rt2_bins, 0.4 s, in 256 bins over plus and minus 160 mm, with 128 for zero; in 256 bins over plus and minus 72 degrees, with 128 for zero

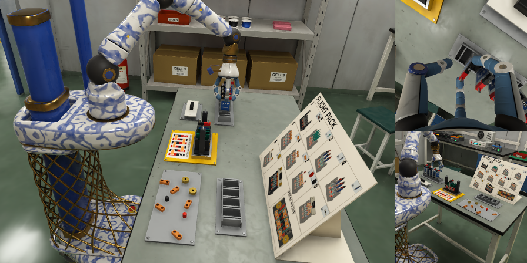R 518 176 99, -1 -25 -97, 2 97 -25, 45, tips 0 -27 144, 30 14 146, -28 13 146. Base. Camera 439 -1007 658, -3 85 -53, 100 6 4

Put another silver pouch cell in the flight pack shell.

0 128 129 132 128 128 128 202 128 128 128 128 128 128 128 128 128 128 128 128
